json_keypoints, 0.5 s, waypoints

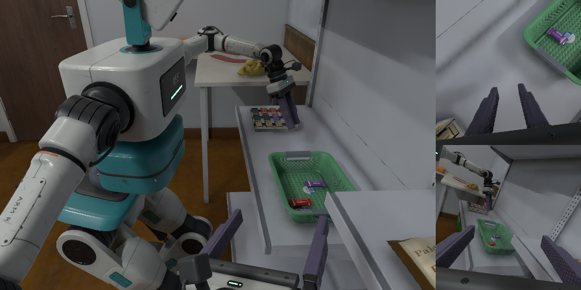R 399 -338 250, 30 95 -7, 92 -27 27, 128. L 481 327 114, 39 -19 -90, -44 -90 0, 38. Base. Camera 364 -694 589, -14 86 -50, 99 16 -1
{"right": {"points": [363.2, -452.0, 258.9, 331.0, -317.7, 230.5, 467.7, -358.1, 270.5]}, "left": {"points": [433.9, 350.2, 222.3, 467.7, 301.1, 114.2, 493.3, 353.2, 114.1]}, "base": [0.0, 0.0, 0.000]}

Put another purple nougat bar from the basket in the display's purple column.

{"right": {"points": [362.9, -452.0, 258.8, 331.1, -317.6, 230.4, 467.6, -358.3, 270.5]}, "left": {"points": [479.5, 126.7, 190.9, 545.7, 104.3, 89.1, 539.7, 162.1, 89.0]}}
